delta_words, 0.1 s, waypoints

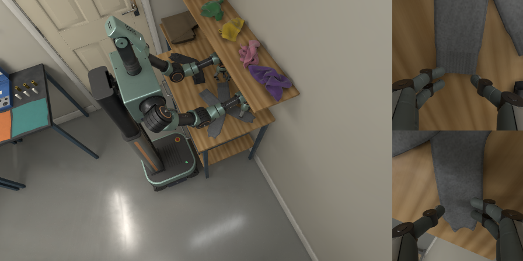R 236 1305 758, 0 100 1, 56 0 83, 41, tips 0 -30 145, 12 29 147, -12 29 147. L 108 1303 1043, 2 100 -2, -100 2 -4, 41, tips 0 30 146, 12 -29 146, -12 -29 146. Base. Camera 2148, -6 90 44, 100 6 0

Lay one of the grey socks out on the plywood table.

R left 2 up 1 away 2 tipaway 0t500500500i500500500m500500500 L left 2 away 2 tipaway 0 close 1t500500500i500499500m500500500 B507485500
